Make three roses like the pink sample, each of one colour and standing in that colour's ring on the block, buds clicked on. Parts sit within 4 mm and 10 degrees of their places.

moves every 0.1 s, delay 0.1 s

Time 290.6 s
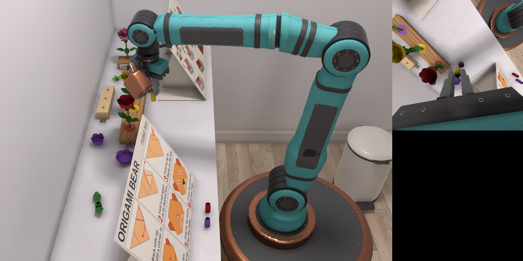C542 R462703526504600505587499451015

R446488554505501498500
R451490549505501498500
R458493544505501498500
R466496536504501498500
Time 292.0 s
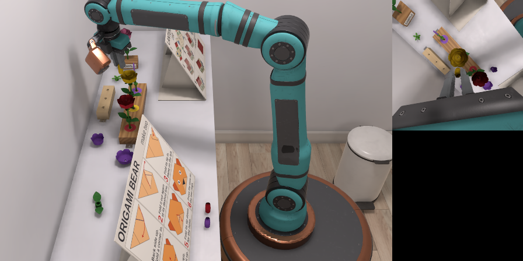C542 R434699555509598515586500449015

R508500507
R515502515
R518508518
R516514515
R509517508
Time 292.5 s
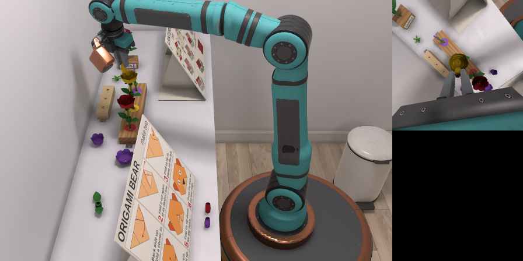C542 R437700559509599515586500448015

R504516503
R502515500
R501514499
R501515499
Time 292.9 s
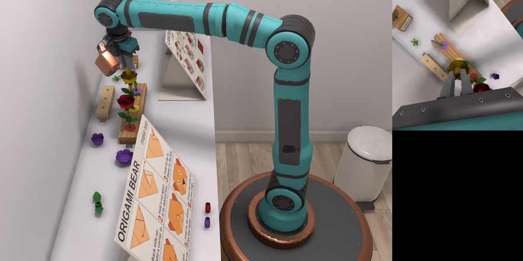C542 R439706561509598515586500449015

R501513499
R501509499
hold
hold
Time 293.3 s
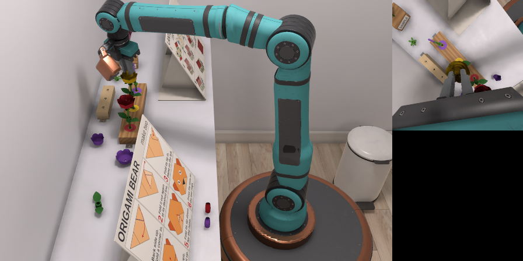C542 R439709561509598515586500449015

R500502500
R501498500
R501495500
R502491500
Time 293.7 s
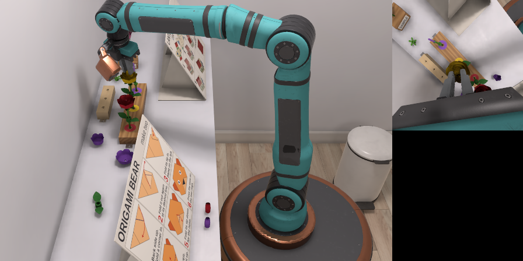C542 R439709561509598515586500449015

hold
hold
R501497499
hold
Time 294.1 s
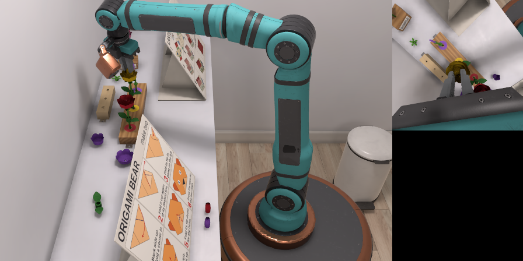C542 R439707561509598515586500449015

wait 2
R500501499500500501500
R499503498
R499505498499500501500
R500506498
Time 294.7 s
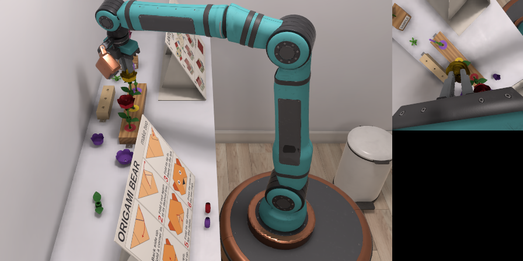C542 R439708561509599515586500449015

hold
R501502499
hold
hold
R501500500500500501509
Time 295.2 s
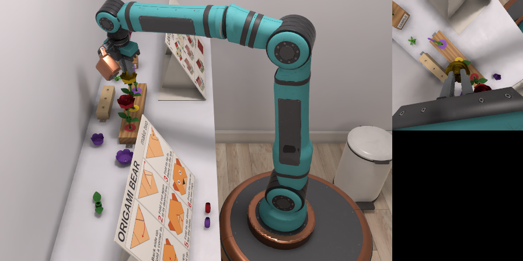C542 R439709561508599514586500449015

R502500501
R502500501499500501509
R502500500499500500509
hold
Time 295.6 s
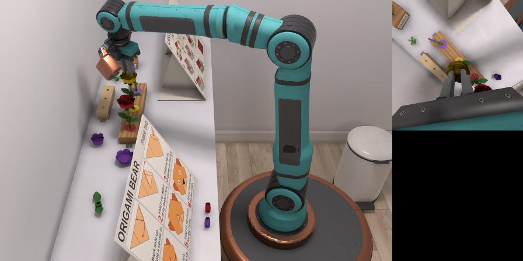C542 R439709561507599514586501449015

R501500499500500500509
hold
hold
R501500499500500500513
hold
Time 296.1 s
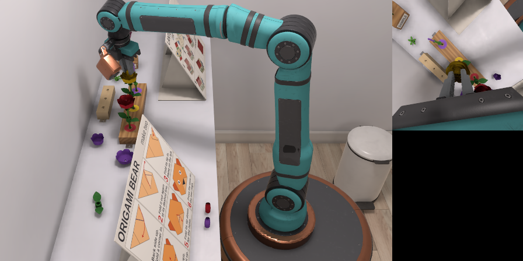C542 R439709561508599513586500449016

R501498499
R501490499
R502482498
R507479492
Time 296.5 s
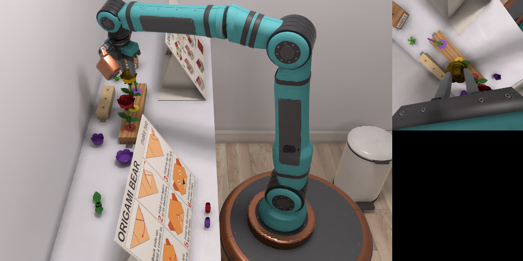C542 R439709561508599513586500449029

R514481483500499501500
R525486468499499501500
R536490455498499501500
R545494444498499501500
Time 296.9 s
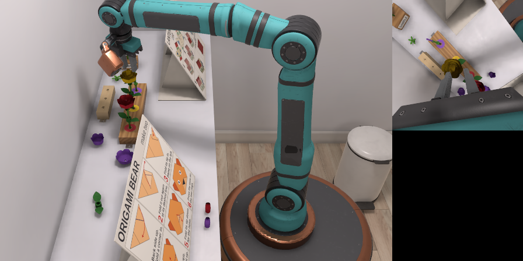C542 R443703556507599513586501449029

R550497437498499501500
R553500434498499501500
R554503433497499501500
R553507433
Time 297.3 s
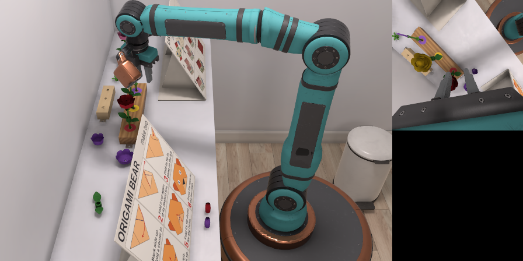C542 R458702537506599511587501450029

R552513433
R548521433
R545528433
R541533432500501499500
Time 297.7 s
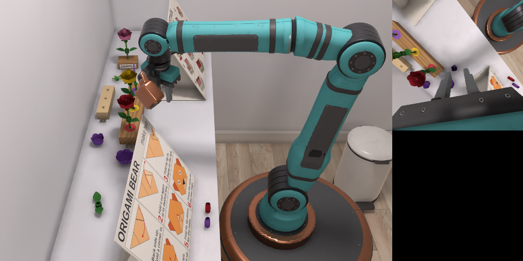C542 R475706515505599510587501451029

R538536432
R535538431
R534538431500500499500
R533538430
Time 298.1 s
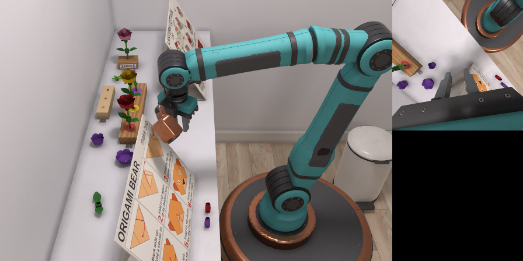C542 R488718493506599511587501450029

R532538430500501499500
R531539432500501499500
R529538435501501499500
R525534442501501498500
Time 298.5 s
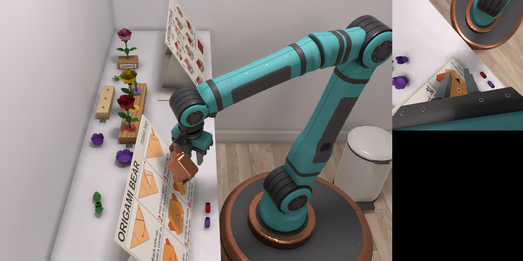C542 R499731470506599513586501450029

R521529450501501498500
R516522461
R512516472
R507509483
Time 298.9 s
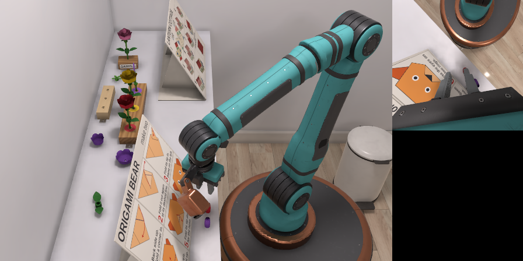C542 R506741453508599515586501449029

R503504492500500500500
hold
hold
hold
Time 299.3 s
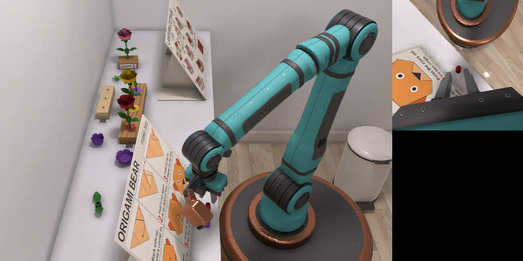C542 R508744448508599515586501449029

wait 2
R501508500
R501516499500500499500
R501522499
R501521499
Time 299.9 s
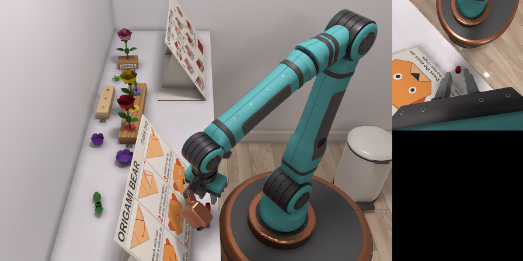C542 R508746448509598515586500449029

R501513500
hold
hold
hold
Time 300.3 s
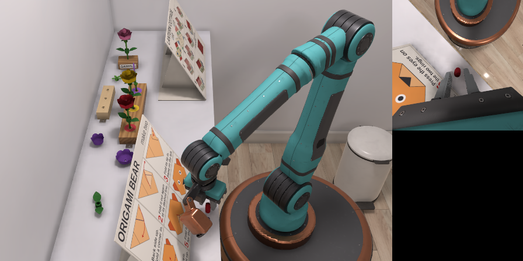C542 R508751448509598515586500449029

R501499500499500500471
hold
hold
hold
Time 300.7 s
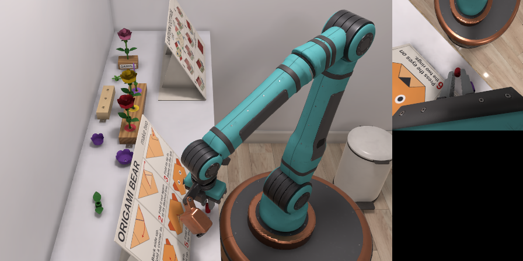C542 R508751448509599514586499449015

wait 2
R500491501
R499481504
R495471513
R490466524
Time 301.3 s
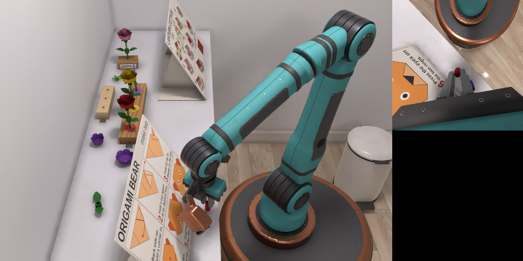C542 R508748449509599514586499449015

R483460538500500501500
R477455549500500501500
R472450557
R469448560499500501500
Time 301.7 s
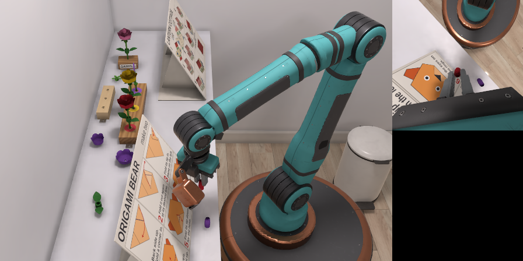C542 R502735461509599513586499449015

R466447560
R464447560499499502500
R461449559
R457452558499499502500
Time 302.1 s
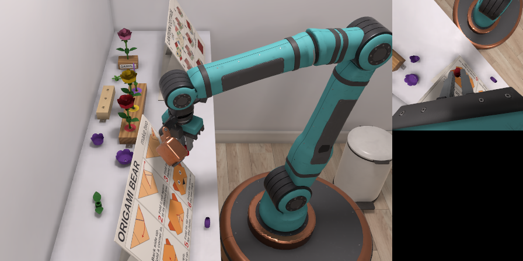C542 R490718480508599511586499449015

R450459556
R443467555
R436478553
R432487551
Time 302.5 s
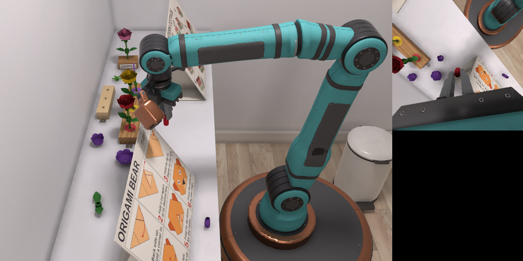C542 R473705499507599509586499450015

R432495548502500500500
R435500546
R442503543503500499500
R450504539503500499500
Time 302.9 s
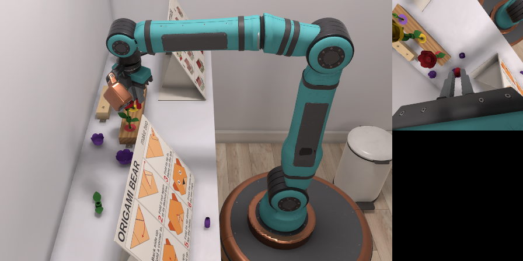C542 R451703514507599510586499449015

R459504532504501499500
R468504526
R477503519503501500500
R485502514
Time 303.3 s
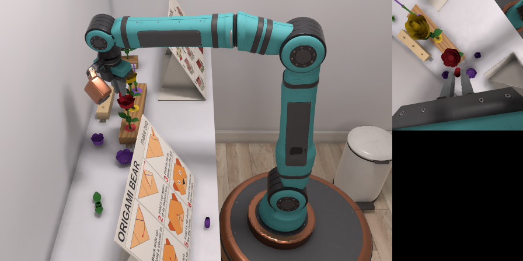C542 R437704525509599513586499449015

R492501507
hold
hold
hold
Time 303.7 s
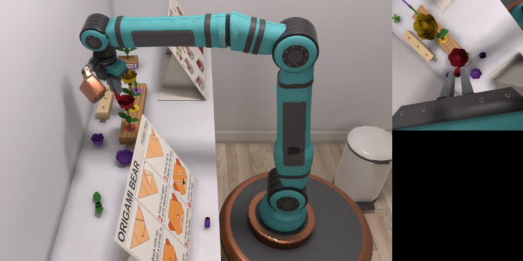C542 R434705528509599515586500448015

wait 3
R509500508500500499500
R516502515
R519508517
R515514514
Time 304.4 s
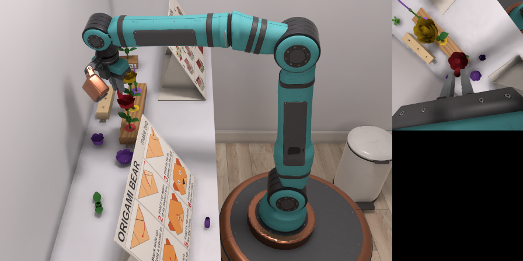C542 R437706530510598514586499449015

R509517508
R504517503
R502515501
R501515500
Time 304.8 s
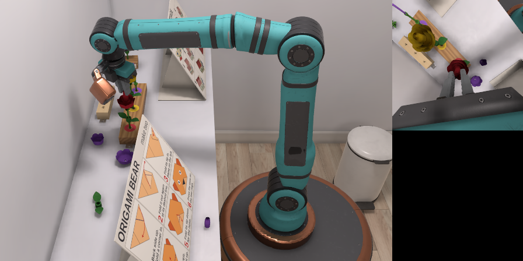C542 R439711533510598515586499448015

R501514500
R501513500
hold
R501507500
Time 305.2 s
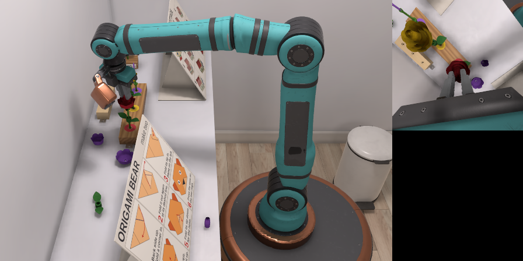C542 R440715533509598515586500449015

hold
hold
hold
R501502500
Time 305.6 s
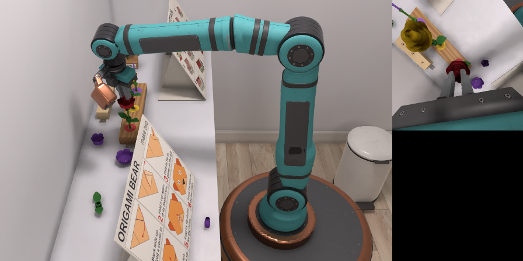C542 R439715533509598515586500449015

R501498500
R501494500
R502491500
R502491499
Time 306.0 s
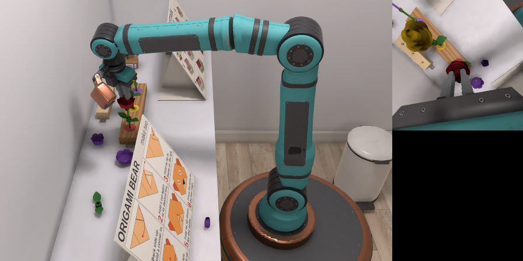C542 R439715533510598515586499449015

hold
hold
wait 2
R500501499499500501500
R499503499
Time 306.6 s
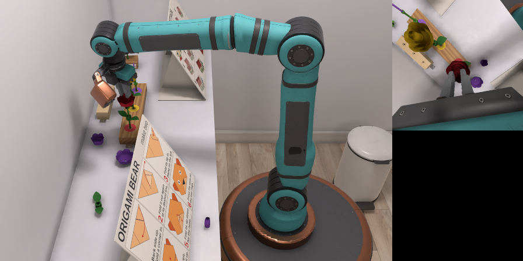C542 R440713533510598515586499448015

R499505499
R500506499
hold
R501502499500500501500
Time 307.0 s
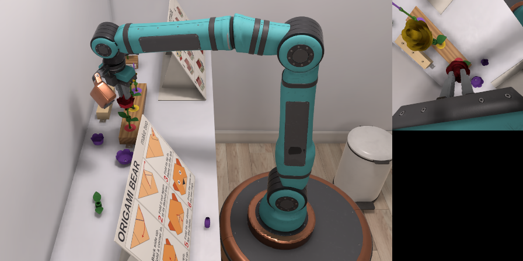C542 R439715533509599514586499448015

hold
hold
hold
R502500501499500500509
